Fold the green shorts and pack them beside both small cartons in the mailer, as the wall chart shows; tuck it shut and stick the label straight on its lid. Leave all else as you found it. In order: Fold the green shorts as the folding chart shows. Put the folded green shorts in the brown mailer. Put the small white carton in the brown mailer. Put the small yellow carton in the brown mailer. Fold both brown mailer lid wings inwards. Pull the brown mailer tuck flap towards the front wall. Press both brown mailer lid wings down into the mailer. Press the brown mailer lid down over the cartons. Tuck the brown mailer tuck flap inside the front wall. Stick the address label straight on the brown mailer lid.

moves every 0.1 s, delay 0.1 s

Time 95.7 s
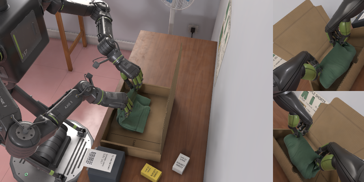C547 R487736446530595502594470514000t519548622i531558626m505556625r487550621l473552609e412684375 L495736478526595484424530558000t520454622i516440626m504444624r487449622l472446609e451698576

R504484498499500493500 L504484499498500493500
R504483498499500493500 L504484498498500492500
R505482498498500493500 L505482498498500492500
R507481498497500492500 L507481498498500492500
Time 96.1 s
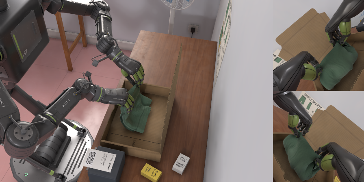C547 R490728445541591499590459515000t519548622i531558626m505556625r487550621l473552609e412683374 L498728477537591480429541557000t520454622i516439626m504444624r487449622l472446609e451698577

R509480497497500491500 L509479498498500491500
R510478497498500490500e501495499 L510478497498500491500
R512478496498500490500 L512478496498500491500
R513479496497500491500 L513479496497500490500
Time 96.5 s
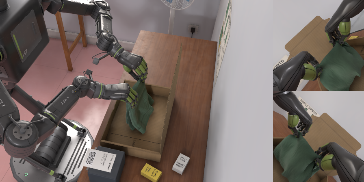C547 R494720444552585496584449516000t519548622i531558626m505556625r487550621l473552609e412681374 L502720476547585478434551556000t520454622i516439626m504444624r487449622l472446609e451697576

R514482496497500491500 L514482496497500490500
R515485495498500491500 L515485496498500491500
R515490495498500492500 L515490496498500493500e504499495
R515495496498500493500 L516495496498500494500
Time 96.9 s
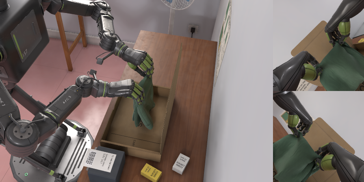C547 R502713441564576493576438518000t519548622i531558626m505556625r487550621l473552609e413681374 L511713473559577475443562554000t520454622i516439626m504444624r487449622l472446609e453697574

R516498496499500494500 L517498495498500494500
R519499495499500494500m500490495e504502504 L519499495498499494500
R520500494498500495500 L520500495499500494500
R520500494498500495500 L520500495499500495500
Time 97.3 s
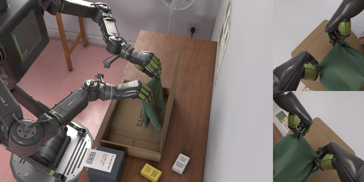C547 R511713439570571491571432520000t519548622i531558626m504556625r487550621l473552609e415683377 L520713471566570473449568552000t520454622i516439626m504444624r487449622l472446609e453699571

R519500494499500495500 L519500495499500496500
R517500495499500496500 L517499495499500496500
R513499496499500497500 L514499497499499497500
R509500497500500498500 L510500498499499498500
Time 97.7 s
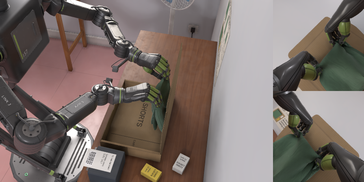C547 R520713437574566490567429521000t519548622i531558626m504556625r487550621l473552609e417685379 L528713469569567472452571551000t520454622i516439626m504444624r487449622l472446609e454701566

R506500498 L506500499
R503501499 L503500500500500499500
R501502499e502499502 L501501500
R500503499 L500503500
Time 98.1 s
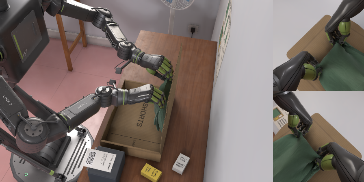C547 R522714436575566490566428521000t519548622i531558626m504556625r487550621l473552609e417686380 L530714468570566472453572551000t520454622i516439626m504444624r487449622l472446609e454702565

R500504499 L500504500
R500506500 L500505500
R500506500 L500506500
R499506500 L500507500e500502498
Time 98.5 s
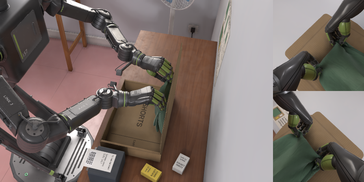C547 R523717436575566490566428521000t519548622i531558626m504556625r487550621l473552609e417687381 L531717468570566472453572551000t520454622i516439626m504444624r487449622l472446609e453704564

R499506500 L500507500
R499507500 L500506500
R499507500 L500507500
R500506500 L500506501
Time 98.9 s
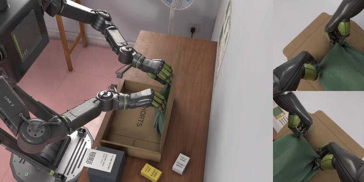C547 R523720436575566490566428521000t519548622i531558626m504556625r487550621l473552609e417689382 L531720468570566472453572551000t520454622i516439626m504444624r487449622l472446609e453704564

R500506500 L499506501
R499506500 L499506500
R498505499 L499505500
R499504499 L499504500
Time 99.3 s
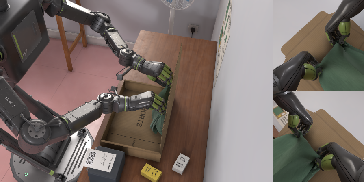C547 R523724436575566490566428521000t519548622i531558626m504556625r487550621l473552609e417691383 L531724468570566472453572551000t520454622i516439626m504444624r487449622l472446609e451707563

R499504499e501500501 L499504500
R499503500 L499504501
R499501500
hold
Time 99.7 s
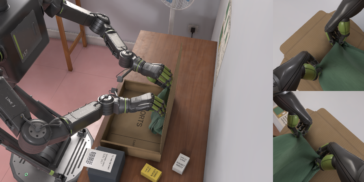C547 R523725436575566490566428521000t519548622i531558626m504556625r487550621l473552609e417692383 L531726468570566472453572551000t520454622i516439626m504444624r487449622l472446609e451708562

hold
R499499500
R499501500 L500500500
R498502500 L500502500
R498503500 L499503500
R498504500 L498504501
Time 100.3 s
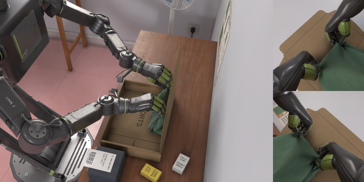C547 R523726436575566490566428521000t519548622i531558626m504556625r487550621l473552609e417693383 L531726468570566472453572551000t520454622i516439626m504444624r487449622l472446609e450709562

R498504500 L498504501
R498504500 L498504501
R498503501 L497503501
R497501501 L497502501
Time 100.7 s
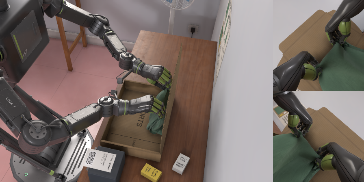C547 R522729436575566490566428521000t519548622i531558626m504556625r487550621l473552609e416694384 L531729468570566472453572551000t520454622i516439626m504444624r487449622l472446609e449710562

R494500501 L494500501
R490500502 L491499502
R487499503500500501500 L488499504500500501500
R485499504500500502500 L485499504500500502500
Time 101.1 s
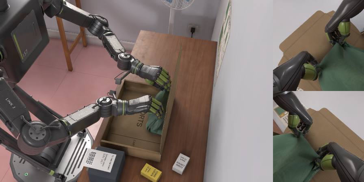C547 R520729437575566490566428521000t519548622i531558626m504556625r487550621l473552609e415695383 L528729469570566472453572551000t520454622i516439626m504444624r487449622l472446609e448711564

R484499504e496497494 L484500505501500502500e499497509
R483499504501500502500 L483500505501500502500e499497509
R484499504501500502500 L484499504e497498508
R485500504500500502500 L485500504500500502500
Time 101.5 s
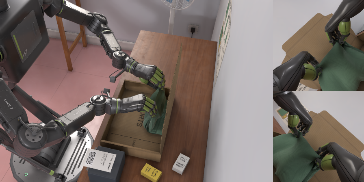C547 R514730438573568491568430520000t519548622i531558626m504556625r487550621l473552609e413694381 L522730470568568472451570552000t520454622i516439626m504444624r487449622l472446609e447710567

R485501504500500502500 L486501504501500502500
R485501504501500502500 L485502504501500502500
R485501503501500502500 L485501504500500502500
R484501504500499502500 L485501504501500502500
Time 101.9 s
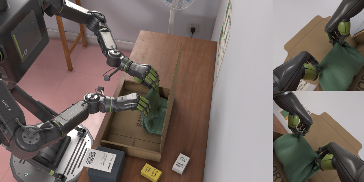C547 R506730440570570491571432519000t519548622i531558626m504556625r487550621l473552609e410694379 L515731472565571473448568552000t520454622i516439626m504444624r487449622l472446609e444710571

R484502504500500503500 L485502504501500503500
R484503503501500504500 L484503504501500504500
R484504504502500505500e498497496 L484504504501500505500
R484505504502500505500 L484505505502500505500
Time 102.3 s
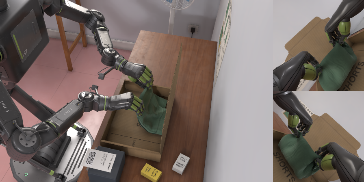C547 R499732442567574492574436519000t519548622i531558626m504556625r487550621l473552609e409694377 L508732474562574474445564553000t520454622i516439626m504444624r487449622l472446609e443710574

R485505504501500506500 L484506505502499506500
R484506504501500506500 L485506504501499506500
R485506504501500506500 L486506504501500506500
R485507504502500507500 L486507504502500506500e501495505
